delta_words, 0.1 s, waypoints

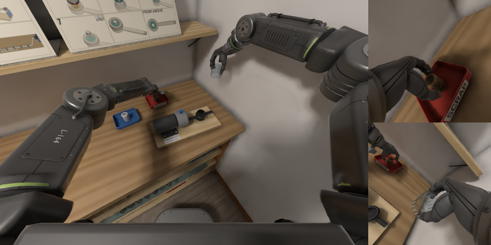R 154 285 557, 0 100 -1, -47 1 88, 45, tips 12 10 104, 20 68 105, 6 67 105, -9 36 47, -18 35 42. L -180 501 630, -1 98 18, 4 18 -98, 50, tips 13 -8 104, 20 -71 105, 6 -71 105, -8 -34 54, -18 -33 48. Base. Head 0 50. Camera 545, 0 77 63, 100 0 0

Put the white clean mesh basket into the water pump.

R right 0 tipaway 0 close 15t501524496i499488498m500488497r500500500l501499501 L left 4 up 50 near 5 open 4t500503500i500498500m500498500r500500499l501501501 B500500500 E499500
